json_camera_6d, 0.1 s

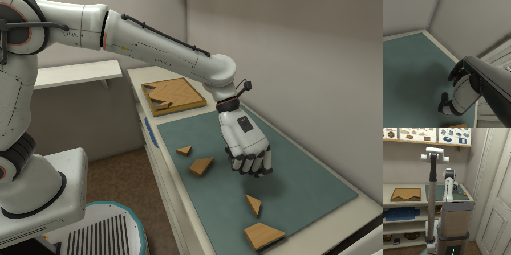R 161 122 556, 0 78 62, 54 52 -66, 26, tips 23 34 155, 23 100 156, 9 61 105, -14 57 94, -30 55 85. Base. Camera 1326, 0 -79 -61
{"arm": {"position": [0.161, 0.122, 0.556], "rotation": [0.841, -0.335, 0.425, 0.541, 0.522, -0.659], "gripper": 0.026, "thumb": [0.023, 0.034, 0.155], "index": [0.023, 0.100, 0.156], "middle": [0.009, 0.061, 0.105], "ring": [-0.014, 0.057, 0.094], "little": [-0.030, 0.055, 0.085]}, "base": [0.000, 0.000, 0.000]}

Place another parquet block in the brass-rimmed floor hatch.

{"arm": {"position": [0.171, 0.163, 0.502], "rotation": [0.881, -0.292, 0.373, 0.474, 0.539, -0.696], "gripper": 0.026, "thumb": [0.023, 0.034, 0.155], "index": [0.023, 0.100, 0.157], "middle": [0.009, 0.062, 0.104], "ring": [-0.014, 0.057, 0.094], "little": [-0.030, 0.055, 0.085]}, "base": [0.000, 0.000, 0.000]}
